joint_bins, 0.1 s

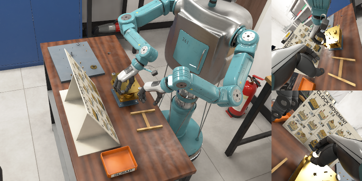R joints 80 13 -81 89 34 -95 88, 565 -42 970, 5 -2 -100, 95 -30 5, 21, tips 15 29 124, 24 65 126, 7 64 125. L joints 66 25 -38 84 71 -87 -26, 559 123 1031, -1 0 -100, -42 91 0, 33, tips 16 -23 124, 21 -71 126, 4 -71 126. Torso joints 328. Base. Camera 1267 646 1892, -55 -48 -68, -73 67 12

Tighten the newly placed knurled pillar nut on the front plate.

128 135 128 134 130 141 112 61 128 128 128 128 128 128 128 128 128 128 128 128 128 128 128 128 90 128 128 128 128 128 128 128 128 128 128 128 128 128
